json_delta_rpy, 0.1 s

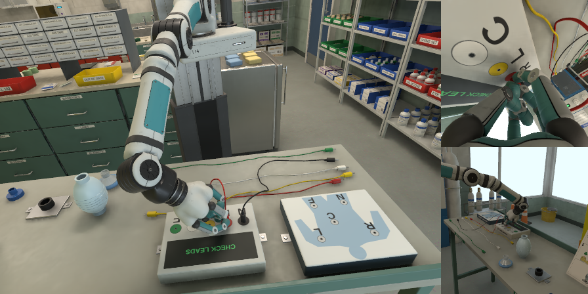R 703 -192 898, 7 62 -78, 26 75 61, 20, tips 0 31 92, 11 -6 144, -2 -9 126, 7 -12 108, -11 4 142. Base. Camera 1098 -315 1381, -79 27 -54, 38 92 -10

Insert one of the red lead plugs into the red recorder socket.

{"arm": {"position": {"x": -0.3, "y": 0.1, "z": 0.3}, "grip": 0.18}}
